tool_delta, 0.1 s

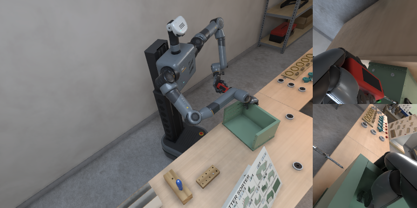R 467 1071 920, 2 100 1, 88 -2 47, 9, tips 16 34 123, 25 60 125, 6 60 124, -14 60 121. L 352 1057 1136, 46 -1 -89, 68 -65 36, 36, tips 16 -22 123, 26 -72 125, 6 -77 125, -14 -66 121. Base. Camera 1187, -14 69 71, 98 20 0

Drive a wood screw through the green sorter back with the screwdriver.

R500498515502501500491t508544473i498472486m500485493r501493498 L501501501500500500485t505457482i497532488m500521493
